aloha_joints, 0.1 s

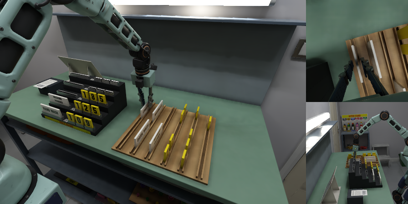R joints 9 38 -2 92 4 40 -13, 608 -101 73, 17 -1 -99, -1 -100 1, 30. Torso joints 372. Base. Camera -7 -391 505, 78 32 -53, 39 -92 1
[0.154, 0.668, -0.039, 1.602, 0.067, 0.705, -0.225, 0.22, 0.372, 0.000, 0.000, 0.000]

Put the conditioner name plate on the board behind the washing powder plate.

[0.154, 0.678, -0.038, 1.609, 0.067, 0.685, -0.226, 0.22, 0.372, 0.000, 0.000, 0.000]
